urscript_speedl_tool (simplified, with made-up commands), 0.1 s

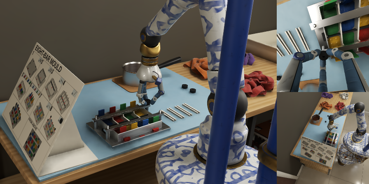R 59 626 1304, 1 100 1, -98 1 18, 20, tips 0 -16 146, 16 9 145, -17 10 146. Base. Camera 701, 2 41 91, 100 -4 0

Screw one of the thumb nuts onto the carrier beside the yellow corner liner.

speedl(in_tool([0.010, 0.004, 0.000, -0.01, 0.01, 2.23]), a=5)
rq_move(246)
set_thumb([0.000, 0.000, 0.000])
set_index([0.000, 0.000, 0.000])
set_middle([0.000, 0.000, 0.000])
set_base([0.000, 0.000, 0.00])
